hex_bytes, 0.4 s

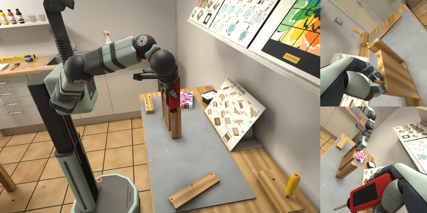R 12 343 644, 3 99 15, 26 -15 95, 25, tips -16 18 97, 20 50 103, 6 61 105, -12 60 102. L -8 554 1077, -1 100 0, -61 -1 79, 16, tips 12 -25 105, 20 -53 106, 5 -54 105, -8 -34 54. Base. Camera 816, -3 53 85, 100 7 0

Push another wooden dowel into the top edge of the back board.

800800800800800800DFD8008008008008008008008008008008008007FF8037EB800800800C0C8007F08007F380E8008008137FF800800800800800800
